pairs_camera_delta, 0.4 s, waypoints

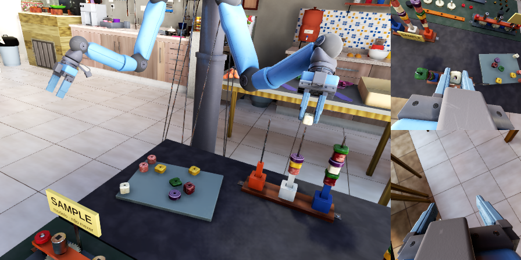R -592 -162 1055, -43 90 -5, -75 -33 58, 94. L 312 -38 687, -34 92 -19, -89 -25 38, 28. Base. Camera 536, 6 -90 -43

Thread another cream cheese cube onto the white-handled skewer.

R: position x=+0 y=+0 z=+0 | L: position x=-3 y=+37 z=+18 rotation rx=-0.5 ry=-0.1 rz=+0.0 grip=-2 | base forward=+0 left=+0 turn_left=+0.0
